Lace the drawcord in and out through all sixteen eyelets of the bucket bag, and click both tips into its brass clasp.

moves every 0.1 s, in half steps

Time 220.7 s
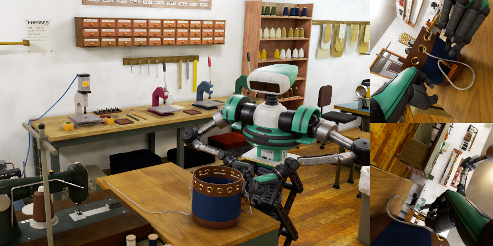C515 R573682672485530406599498484009t515530624i515564626m507543574r490541566l478539560e512664791 L580686642474593474596524489008t515469624i515437626m507457574r490460566l478461559e698637659

R495480519506496499500 L484430581546500509500
R495482516504498501500 L480452580541504509500e494492495
R495484514 L476474567531504506500e489500492
R498488509502500501500 L481498541518502503500
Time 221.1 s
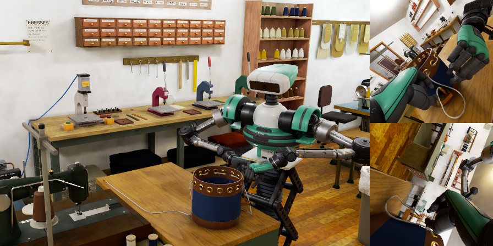C515 R572679675486532406599499485009t515530624i515564626m507543574r490541566l478539560e509659793 L576677658469595500595531495008t515469624i515437626m507457574r490460566l478461559e698635659

L492514517509502502500
L499514504
hold
hold
hold
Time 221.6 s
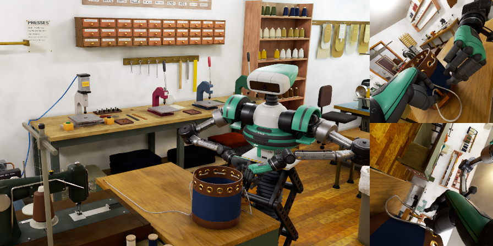C515 R572679675486533406599500485009t515530624i515564626m507543574r490541566l478539560e508659793 L575679659468595502595532495008t515469624i515437626m507457574r490460566l478461559e697636658

L500506500
L498512499499498502500
L500514500
L500512500
